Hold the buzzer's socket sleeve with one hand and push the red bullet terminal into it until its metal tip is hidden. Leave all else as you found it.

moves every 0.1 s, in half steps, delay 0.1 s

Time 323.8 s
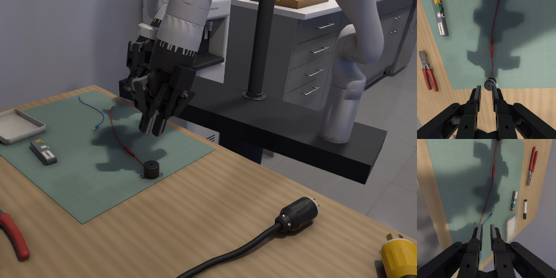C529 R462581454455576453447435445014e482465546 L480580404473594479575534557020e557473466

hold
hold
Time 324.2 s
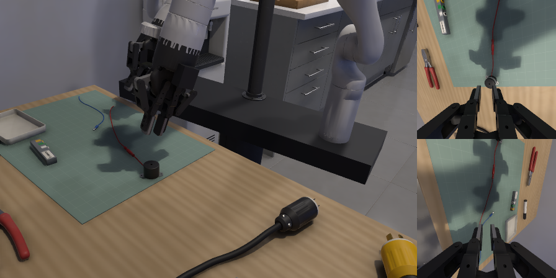C529 R462581454456576453447435445014e482465546 L480580404473594479575534556020e557473466

L500500500
hold
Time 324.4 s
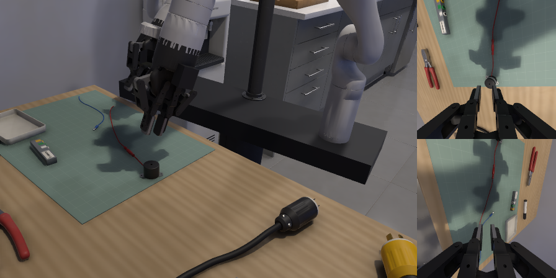C529 R462581454455576453447435445014e482465546 L480580404473594479575534556020e557473466

hold
hold
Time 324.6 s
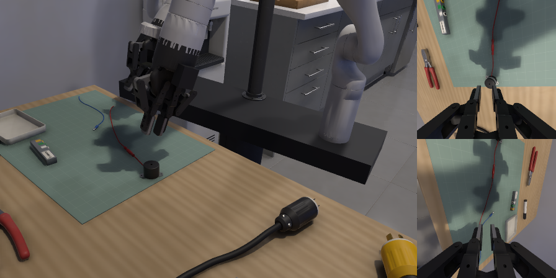C529 R462581454455576453447435445014e482465546 L480580404473594479575534556020e557473466

done
